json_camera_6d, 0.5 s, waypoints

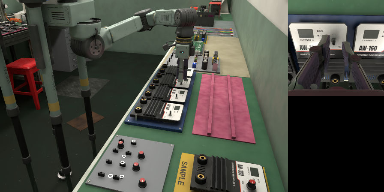R 161 -84 1032, 0 89 45, -27 43 -86, 23. Base. Camera 1264, 0 -89 -45
{"arm": {"position": [0.161, -0.084, 1.032], "rotation": [0.964, 0.116, -0.239, -0.265, 0.435, -0.860], "gripper": 0.023}, "base": [0.000, 0.000, 0.000]}

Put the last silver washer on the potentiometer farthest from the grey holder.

{"arm": {"position": [0.074, -0.019, 0.868], "rotation": [0.961, -0.128, 0.246, 0.277, 0.433, -0.858], "gripper": 0.032}, "base": [0.000, 0.000, 0.000]}
